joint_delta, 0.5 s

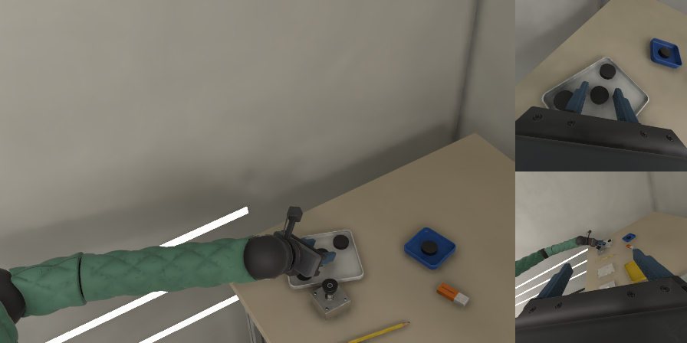R joints 53 48 -39 109 -63 47 -25, 783 -124 288, 21 96 -16, 93 -25 -26, 110. L joints 52 69 -60 106 -144 52 55, 861 513 31, 77 9 -63, 12 -99 0, 46. Torso joints 573. Camera 268 -136 1102, 42 60 -68, 77 -64 -9

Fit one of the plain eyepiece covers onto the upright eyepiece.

R499500501500501500499500 L494498499496500495501500
